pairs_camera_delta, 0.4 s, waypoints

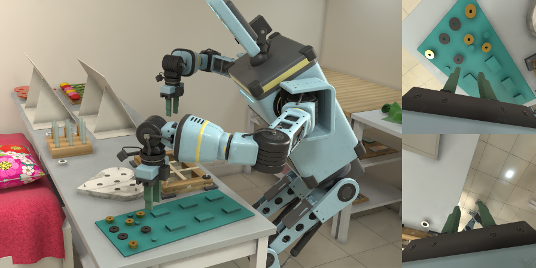R -123 -94 2081, -3 94 34, 51 -27 81, 40. L -133 187 1357, -3 94 34, 35 -31 88, 40. Base. Camera 727, 3 -94 -34

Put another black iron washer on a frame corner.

R: position x=+3 y=-12 z=+28 rotation rx=+0.3 ry=+2.3 rz=+0.3 | L: position x=-17 y=+9 z=-27 rotation rx=+0.0 ry=-2.6 rz=-0.8 | base forward=+0 left=+0 turn_left=+0.0
